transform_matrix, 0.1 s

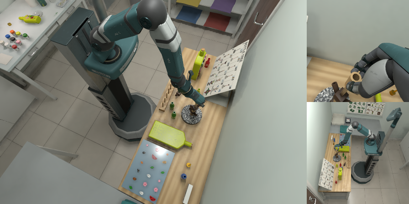R 585 29 267, 11 27 -96, 94 -35 0, 16, tips 16 31 124, 22 62 125, 4 61 125. Base. Camera 550 -421 1163, -21 35 -91, 91 41 -6
matrix: 0.339 0.935 0.105 0.585 0.896 -0.355 0.267 0.029 0.287 0.004 -0.958 0.267; gripper: 0.016; thumb: 0.016 0.031 0.124; index: 0.022 0.062 0.125; middle: 0.004 0.061 0.125
base: 0.000 0.000 0.000

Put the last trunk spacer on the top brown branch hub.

matrix: 0.339 0.935 0.108 0.585 0.896 -0.355 0.267 0.029 0.287 0.006 -0.958 0.251; gripper: 0.001; thumb: 0.016 0.042 0.121; index: 0.021 0.055 0.123; middle: 0.004 0.057 0.124
